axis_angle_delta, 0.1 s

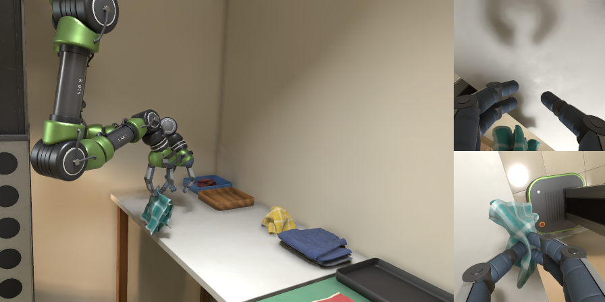R 319 -66 958, -12 0 -99, -99 5 12, 0, tips 0 -10 147, 12 5 148, -12 6 147. L 451 94 912, -10 -14 -99, 81 -59 0, 28, tips 0 23 145, 12 -22 146, -12 -22 146. Base. Camera -37 -1337 1376, 42 89 -20, 91 -42 6

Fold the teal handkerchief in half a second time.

right position: -2.8 -0.1 -0.6; rotation: 0.20 0.33 0.92 2.7; thumb: 0.0 2.8 -1.6; index: 0.0 -2.3 -1.2; middle: 0.0 -1.9 -1.0
left position: 0.0 0.0 0.0; gripper: 2.8; thumb: 0.0 0.0 0.0; index: 0.0 0.0 0.0; middle: 0.0 0.0 0.0
base: 0.0 0.0 0.0
